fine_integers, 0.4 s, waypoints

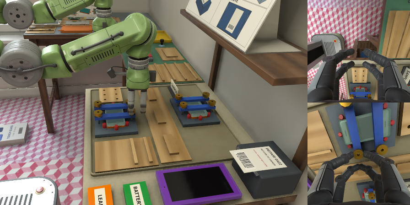R 577 -141 64, 0 0 -100, 18 98 0, 17, tips 18 -17 145, 18 16 146, -18 6 145, -18 -3 145. L 501 217 121, 0 0 -100, 100 -4 0, 21, tips 19 19 147, 18 -18 146, -18 -18 146, -18 18 146. Base. Camera 461 -825 512, 21 83 -52, 98 -21 5
57725,-14097,6358,-2861,-31252,-24,1732,1803,-1733,14532,1842,1599,14562,-1842,617,14541,-1842,-302,14547,50064,21709,12093,22618,21763,47,2072,1891,1881,14661,1842,-1791,14633,-1842,-1832,14633,-1842,1814,14609,0,0,0

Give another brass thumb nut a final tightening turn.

57390,-14828,6479,-9671,-29862,-9,271,1816,984,13108,1842,-2245,12122,-1842,-3063,11767,-1842,3478,11669,50032,21691,12067,22620,21759,41,2068,1891,1888,14659,1842,-1818,14640,-1842,-1792,14642,-1842,1836,14612,3,3,0
